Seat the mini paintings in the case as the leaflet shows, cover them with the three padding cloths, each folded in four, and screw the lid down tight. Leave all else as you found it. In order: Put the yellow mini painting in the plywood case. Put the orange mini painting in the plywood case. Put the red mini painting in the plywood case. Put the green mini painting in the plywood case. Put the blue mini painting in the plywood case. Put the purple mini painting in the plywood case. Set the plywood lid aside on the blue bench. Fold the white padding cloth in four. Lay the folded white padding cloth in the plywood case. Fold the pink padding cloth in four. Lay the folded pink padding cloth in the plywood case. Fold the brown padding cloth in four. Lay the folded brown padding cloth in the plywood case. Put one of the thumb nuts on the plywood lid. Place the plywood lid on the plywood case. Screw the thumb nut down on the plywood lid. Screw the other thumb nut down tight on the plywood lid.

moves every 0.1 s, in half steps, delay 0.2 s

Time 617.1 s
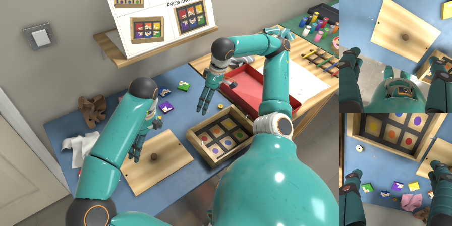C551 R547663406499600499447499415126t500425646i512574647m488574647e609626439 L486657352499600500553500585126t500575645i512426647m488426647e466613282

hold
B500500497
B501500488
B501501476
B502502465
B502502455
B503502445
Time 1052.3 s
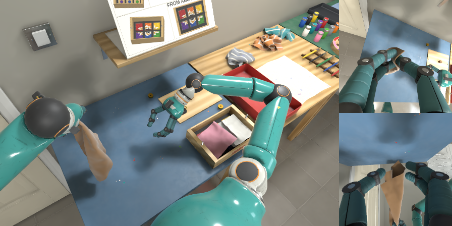C551 R492676378437564457556500417038t500472645i512527647m488527647e602643391 L437624347481579557569469566000t500506646i512495647m488497647e401613268

hold
hold
hold
hold
hold
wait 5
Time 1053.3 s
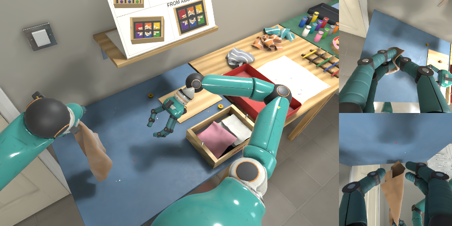C551 R492676378437564457556500417038t500472645i512527647m488527647e602643391 L437624347481579557569469566000t500506646i512495647m488497647e401613268

hold
hold
hold
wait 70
R497500497 L500498500500504500500
R496498494499500502500 L501498498500510500500
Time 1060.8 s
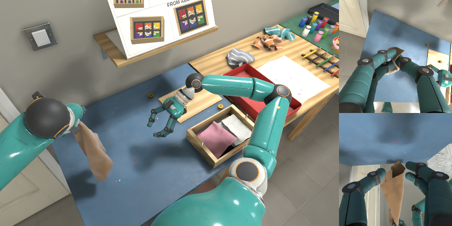C551 R492676378437564457556500417038t500472645i512527647m488527647e602643391 L437624347481579557569469566000t500506646i512495646m488497647e401613268

R494496494 L501500498500514500500
R494494494499498502500 L502500501500518500500
R492494493 L502500501500518500500
R492496493499500502500 L500500500501518498500
R492494493 L500500500501520498500
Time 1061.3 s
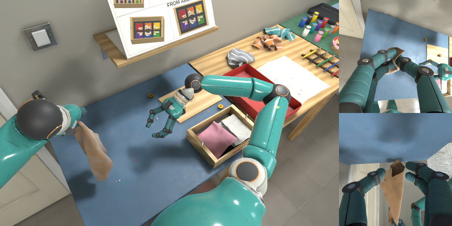C551 R491675376436563456556500417038t500472645i512527647m488527647e601644391 L437624347487579559576470557000t500506646i512495646m488497647e400614266

R492494493499500502500 L502500501500520500500
R493494491 L502500501500520500500
R491494490499500502500e497496501 L502500501500520500500
R489492490499500504500e493496502 L503500499500520500500
R489492490e490496503 L500500500500518500500
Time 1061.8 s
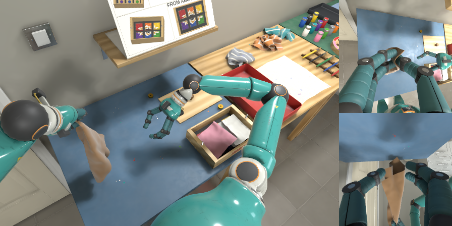C551 R489674374435562456556501417038t500472645i512527647m488527647e600644392 L438624347499579561585469542000t500506646i512495646m488497647e398617264

R491492490499498502500 L502498501500518500500
R489492490499498504500 L502500501500520500500
R489492490 L502502501500520500500
R489492490499500502500 L502500501500520500500
R489492490499500502500 L502500501500520500500
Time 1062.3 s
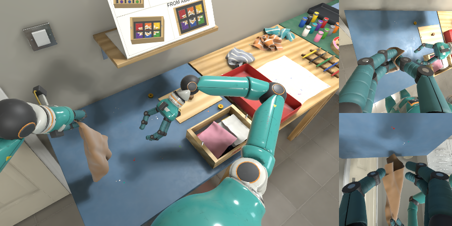C551 R486672371434560455557501418038t500472645i512527647m488527647e598643393 L438624347510580560592469525000t500506646i512495646m488497647e396620263

R489492490499500504500 L502500501500518500500e498504495
R489492490 L500500500500518500500
R489492490499500502500 L500498500500520500500
R489492490499500502500 L502500501500520500500
R491494490499500502500 L501500503501520498500
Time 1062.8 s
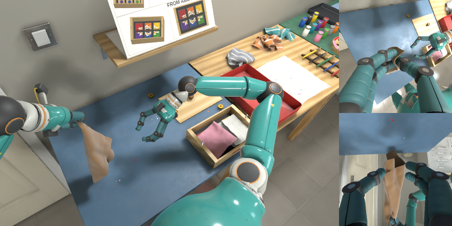C551 R482669368433558454557502418038t500472645i512527647m488527647e595643394 L439624347521580557595469508000t500506646i512495646m488497647e395622263

R491494490499500504500 L502500501501520498500
R490494492 L502500501500518500500
R492494493497498501500 L502500501500518500500
R492494493 L502500501500520500500
R492494493499500502500 L501500503500520500500
